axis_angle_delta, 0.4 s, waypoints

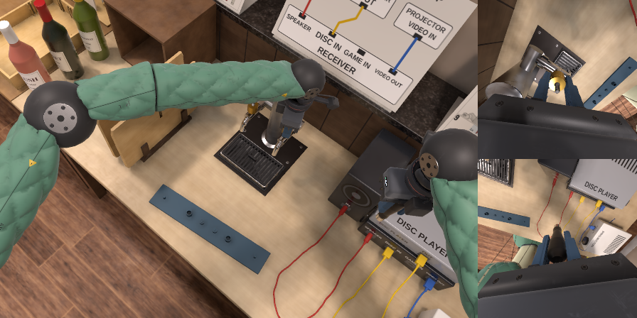R 603 -536 392, 0 0 -100, 17 -99 0, 26. L 839 -309 207, 0 0 -100, -100 4 0, 28. Base. Camera 269 -274 1073, 45 7 -89, 27 -96 6

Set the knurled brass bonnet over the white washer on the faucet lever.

right position: 0.0 0.0 0.0; gripper: 0.0
left position: -0.1 0.0 -0.7; rotation: -0.47 -0.87 -0.14 0.1; gripper: 0.0
base: 0.0 0.0 0.0
